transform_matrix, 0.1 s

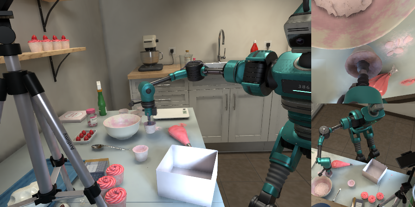R 352 -579 60, 0 0 -100, -75 -66 0, 0. Camera 958 201 477, -61 -73 -30, -75 66 -7
matrix: 0.665 -0.747 -0.001 0.352 -0.747 -0.665 -0.003 -0.579 0.001 0.003 -1.000 0.060; gripper: 0.000

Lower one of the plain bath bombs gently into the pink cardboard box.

matrix: 0.665 -0.747 -0.002 0.354 -0.747 -0.665 -0.002 -0.575 0.001 0.003 -1.000 0.105
